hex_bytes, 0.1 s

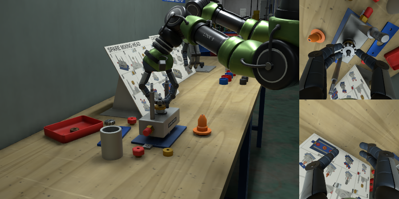R 161 191 1250, 0 100 0, 30 0 -95, 51, tips 0 -35 146, 12 33 147, -12 33 147. L 24 242 895, 2 100 0, -100 2 -4, 31, tips 0 24 145, 12 -24 146, -12 -23 146. Base. Camera 365, -1 26 96, 100 3 0

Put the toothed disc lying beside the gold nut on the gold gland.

80080080080080080097B800800800800800800800800800800800813800800800DF7800800800800800800800800800800800800
